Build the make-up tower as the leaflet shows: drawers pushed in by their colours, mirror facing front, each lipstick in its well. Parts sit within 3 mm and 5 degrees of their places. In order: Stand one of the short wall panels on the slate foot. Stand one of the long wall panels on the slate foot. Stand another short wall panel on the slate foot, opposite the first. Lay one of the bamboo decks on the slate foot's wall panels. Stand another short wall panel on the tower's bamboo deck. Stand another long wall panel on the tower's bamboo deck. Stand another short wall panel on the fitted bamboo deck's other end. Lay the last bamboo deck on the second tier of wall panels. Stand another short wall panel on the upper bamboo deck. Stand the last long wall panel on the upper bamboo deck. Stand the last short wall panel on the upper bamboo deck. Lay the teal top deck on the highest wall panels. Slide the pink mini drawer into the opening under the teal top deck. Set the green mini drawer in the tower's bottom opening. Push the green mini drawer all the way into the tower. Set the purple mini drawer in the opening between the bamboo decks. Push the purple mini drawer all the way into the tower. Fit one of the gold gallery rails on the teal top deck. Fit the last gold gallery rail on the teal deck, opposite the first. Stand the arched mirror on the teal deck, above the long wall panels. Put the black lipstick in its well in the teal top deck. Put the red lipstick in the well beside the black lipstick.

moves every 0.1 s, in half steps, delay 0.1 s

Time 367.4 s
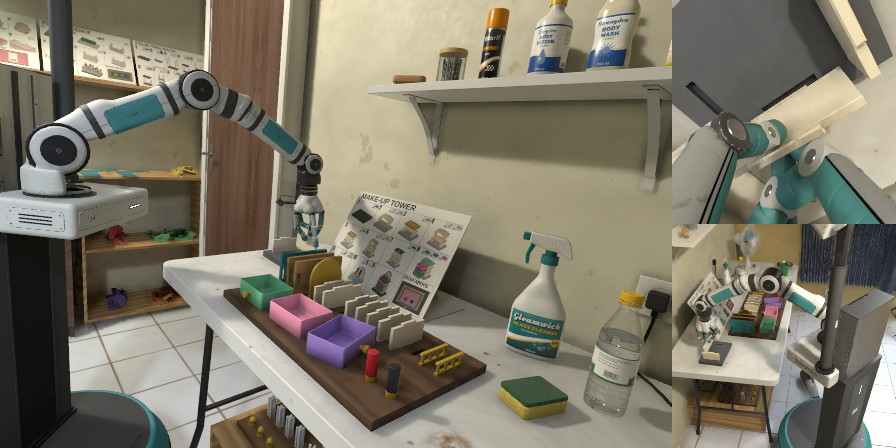C511 R484579578506600504579493561006t500489646i480507593m507509648r493509648l403468640e404472523

R487512509509498489500
R490512506508498491500
R496510501
R499508498
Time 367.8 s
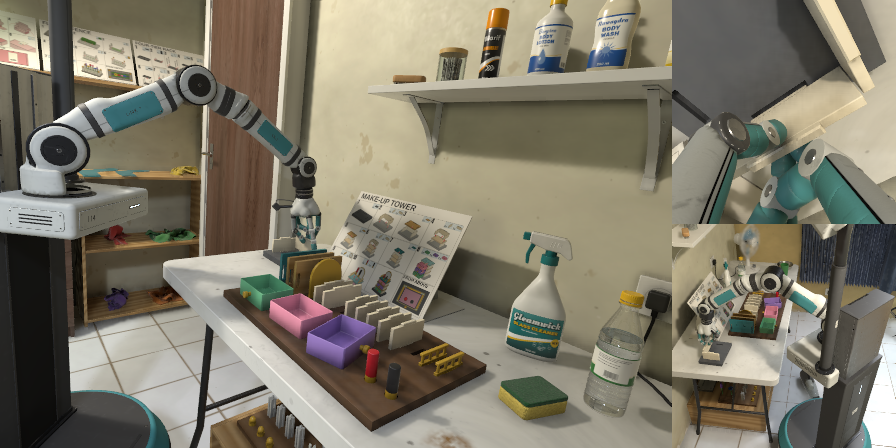C511 R482582579512599509578486561006t500489646i480507593m507509648r493509648l403468640e402470523

R499506498
R499504498
R499504498
R499504498
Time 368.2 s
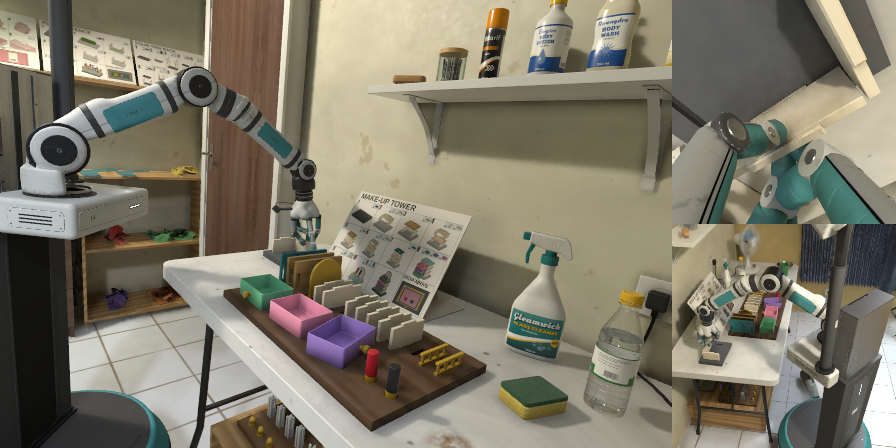C511 R483584579512599509578486561006t500489646i480507593m507509648r493509648l403468640e402470523

R497502497
R497500497
hold
hold
